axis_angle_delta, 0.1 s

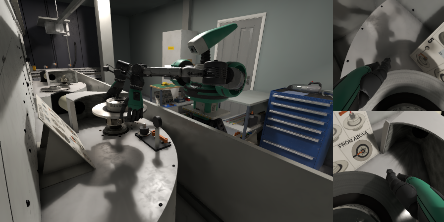R 557 -161 1139, 10 47 -87, 31 -85 -43, 0, tips 56 99 78, 23 79 104, 5 73 104, -13 70 100, -31 65 86. L 584 17 1138, 23 -55 -80, -19 -83 52, 0, tips 57 -99 78, 23 -80 102, 5 -71 103, -13 -67 98, -32 -69 88. Base. Camera 893 749 1415, -58 -75 -31, -80 61 2

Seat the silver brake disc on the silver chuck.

right position: -1.3 -4.5 1.0; rotation: -0.95 -0.31 -0.04 1.1; thumb: 0.0 0.0 0.0; index: 0.0 -0.5 -0.3; middle: 0.0 -0.1 -0.1; ring: 0.0 -0.2 -0.1; little: 0.0 -0.2 0.0
left position: -1.5 -4.9 0.7; rotation: 0.81 0.58 0.00 0.5; thumb: 0.0 0.0 0.0; index: 0.0 0.5 -0.2; middle: 0.0 0.1 0.0; ring: 0.0 0.2 -0.1; little: 0.1 0.3 -0.2
base: 0.0 0.0 0.0
